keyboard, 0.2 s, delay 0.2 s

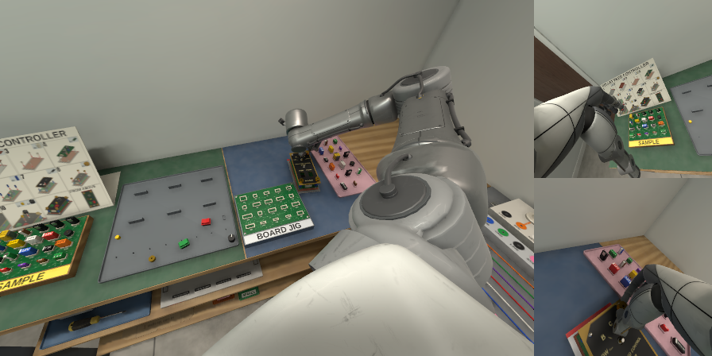R 181 586 668, -1 100 1, 83 1 56, 5, tips 17 36 122, 18 66 124, 7 48 68, -12 46 60. L -599 225 108, 0 100 0, 63 0 -77, 104, tips 9 10 133, 25 -112 135, 6 -113 135, -11 -113 131. Base. Head -39 48. Camera 643, 0 75 66, 100 0 0

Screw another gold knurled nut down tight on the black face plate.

R> e8 x5
